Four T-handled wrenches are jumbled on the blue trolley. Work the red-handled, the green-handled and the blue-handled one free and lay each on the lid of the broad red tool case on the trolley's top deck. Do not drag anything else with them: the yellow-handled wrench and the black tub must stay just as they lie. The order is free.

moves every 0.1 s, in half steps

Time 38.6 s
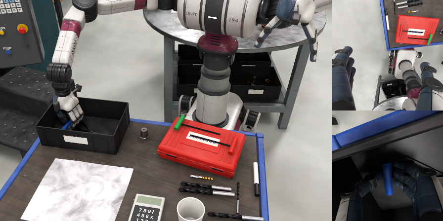C539 R400723505497600502592504460022t500480645i523520646m500519646r477519646e418630574 L581615456500600500408500539126t500576645i523426647m500426647r477426647e646581496

hold
Rt500504500i500497501m500497501r500498501
Ri500496500r500496500
Rt500505500i500495500m500496500r500496500
Rt500505500i500495500m500495500r500495500
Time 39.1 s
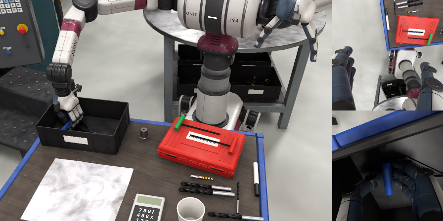C539 R400723505497600502592504460019t500481645i523517647m500518647r477517646e418630574 L581615456500600500408500539126t500576645i523426647m500426647r477426647e646581496

Rt500505500i500495500m500495500r500496500
Rt500499500i500501500m500495500r500495500
Rt500503498i500498499m500499499r500499499
Rt500509496i500496498m500497498r500497498
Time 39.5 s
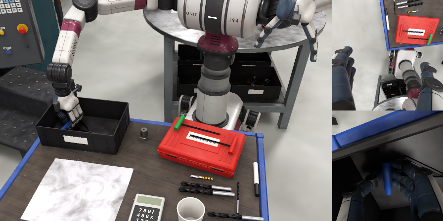C539 R400723505497600502592504460015t500482645i523515647m500514647r477514647e418630574 L581615456500600500408500539126t500576645i523426647m500426647r477426647e646581496

Rt500514495i500494498m500496498r500496498
Rt500513495i500494498m500495498r500495498
Rm500494498
Ri500493498
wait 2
R500498500
R500492500
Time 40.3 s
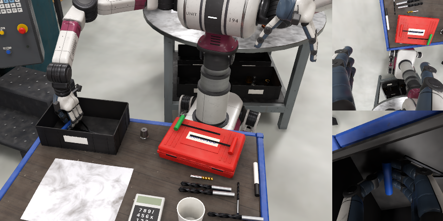C539 R400723505497600502592504460013t500484644i523515646m500515646r477514646e418630574 L581615456500600500408500539126t500576645i523426647m500426647r477426647e646581496

R499478498
R500466500
R500448500
R500432500e495474519
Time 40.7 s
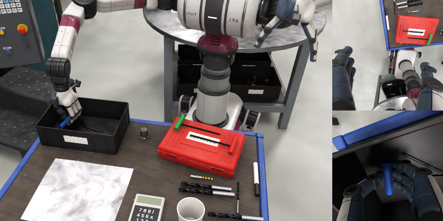C539 R400716506496600501592504460013t500484644i523515646m500515646r477515646e417626576 L581615456500600500408500539126t500576645i523426647m500426647r477426647e646581496

R500422500e496470521
R500422500e498470517
R502426499e500472513
R502440499
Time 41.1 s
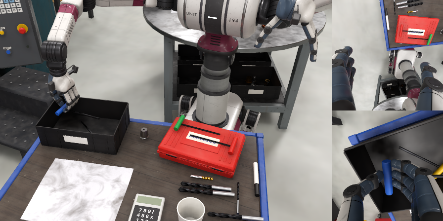C539 R400699506496600501592504460013t500484644i523515646m500515646r477515646e417620580 L581615456500600500408500539126t500576645i523426647m500426647r477426647e646581496

R500464500
hold
hold
hold
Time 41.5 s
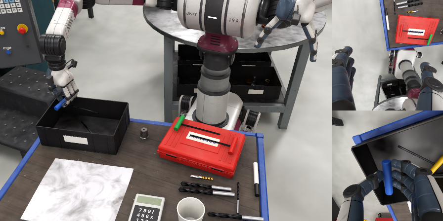C539 R400695506497600502592504460013t500484644i523515646m500515646r477515646e417618581 L581615456500600500408500539126t500576645i523426647m500426647r477426647e646581496

R525490490
R555482480
R580484473
R592492468501500502500e511492471
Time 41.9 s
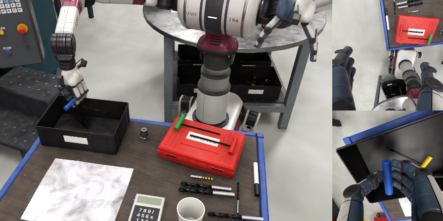C539 R413692501496600502592504460013t500484644i523515646m500515646r477515646e418616578 L581615456500600500408500539126t500576645i523426647m500426647r477426647e646581496

R595496466
R597498467
R598496466500498500500
R598498466e523494451
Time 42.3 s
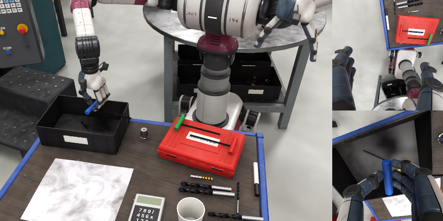C539 R434691494495600502592506461013t500484644i523515646m500515646r477515646e422613569 L581615456500600500408500539126t500576645i523426647m500426647r477426647e646581496

R598500466
R597502467
R597500467500500500500
R598498466e540496441
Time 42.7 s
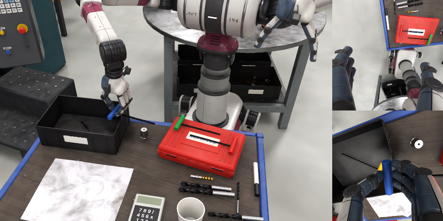C539 R455692487494600503592506461013t500484644i523515646m500515646r477515646e429611558 L581615456500600500408500539126t500576645i523426647m500426647r477426647e646581496

R598498466e543500441
R597500467e545500444
R597502467500500500500e553500441
R598504466e558500442
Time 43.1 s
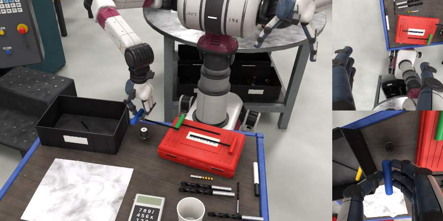C539 R474692481494600503592507461013t500484644i523515646m500515646r477515646e439611545 L581615456500600500408500539126t500576645i523426647m500426647r477426647e646581496

R597506465500500500500e561504445
R594510467e562512446
R587518472
R576524474500500500500
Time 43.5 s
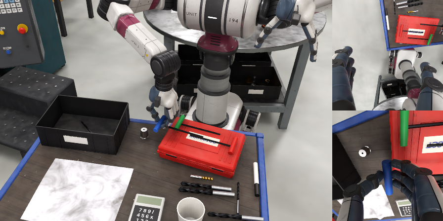C539 R494694474494600504592507461013t500484644i523515646m500515646r477515646e453613533 L581615456500600500408500539126t500576645i523426647m500426647r477426647e645581496

R558534480
R540544486
R519546492
R506546498e505530493
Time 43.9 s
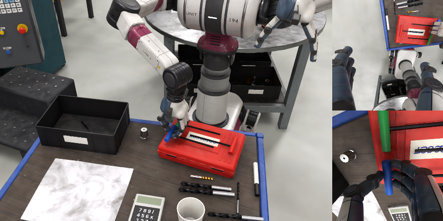C539 R503704470493600504592508461013t500484644i523515646m500515646r477515646e462618527 L581615456500600500408500539126t500576645i523426647m500426647r477426647e646581496

R500536500e498528497
R498526501
R498514501
R500504500
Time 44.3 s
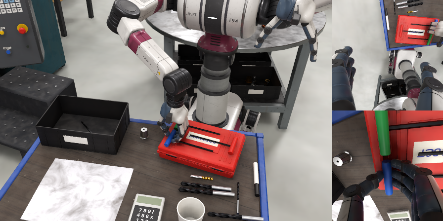C539 R503709471494600503592507461013t500484644i523515646m500515646r477515646e461622527 L581615456500600500408500539126t500576645i523426647m500426647r477426647e646582496

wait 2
Rt500508497i500495498m500495498
Rt500503499i500498499m500498499r500498499
Rt500499500i500501500m500501500r500501500
Rt500498500i500502500m500503500r500503500
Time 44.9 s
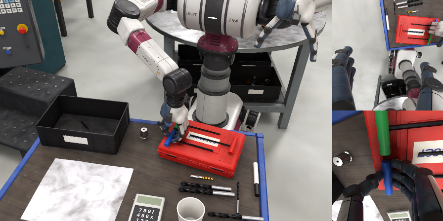C539 R503709471494600503592507461014t500483645i523515646m500515646r477515646e461622527 L581615456500600500408500539126t500576645i523426647m500426647r477426647e645582496

R500502500t500497499i500504500m500504500r500504500
Ri500504500m500504500r500504500
Rt500498500i500504501m500504501r500504501
Ri500504501m500504501r500504501
R500500500t500496501i500508501m500507501r500507501
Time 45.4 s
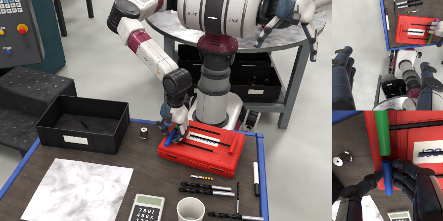C539 R503709471494600503592507461020t500480644i523517646m500518646r477518646e461622527 L581615456500600500408500539126t500576645i523426647m500426647r477426647e645582496

R500486500t500496501i500509501m500508501r500508501
R500470500i500509501m500508501r500508501
R500450500t500497500i500502500m500502500r500503500
R500436500i500499500m500499500r500499500
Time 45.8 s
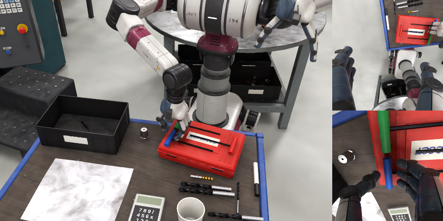C539 R503703471494600503592507461031t500476645i523526647m500526647r477526647e461618528 L581615456500600500408500539126t500576645i523426647m500426647r477426647e645582496

R500430500e495466509
R500432500i500498500
R500438500
R502446499
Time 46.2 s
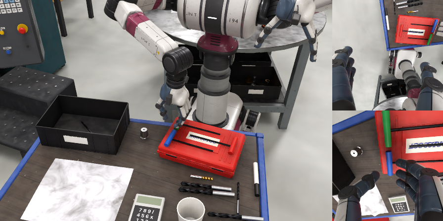C539 R503688471494600503592507461031t500475645i523524647m500524647r477524647e460610530 L581615456500600500408500539126t500576645i523426647m500426647r477426647e645582496

R500468500
R500490500
hold
hold
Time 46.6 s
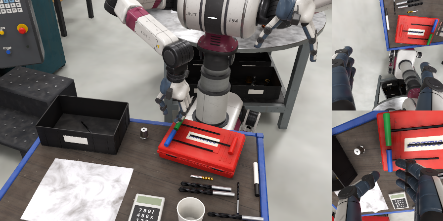C539 R503684471494600503592507461031t500475645i523524647m500524647r477524646e460608530 L581615456500600500408500539126t500576645i523426647m500426647r477426647e645582496

hold
hold
R500500500
hold
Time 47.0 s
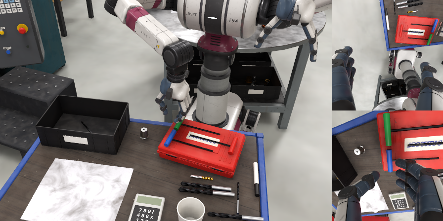C539 R503684471494600504592507461031t500475645i523524647m500524647r477524646e460608530 L581615456500600500408500539126t500576645i523426647m500426647r477426647e645582496

hold
hold
hold
hold
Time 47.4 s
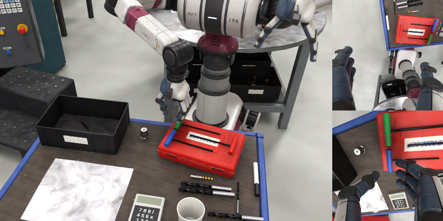C539 R503684471494600504592507461031t500475645i523524647m500524647r477524646e460608530 L581615456500600500408500539126t500576645i523426647m500426647r477426647e645582496

done
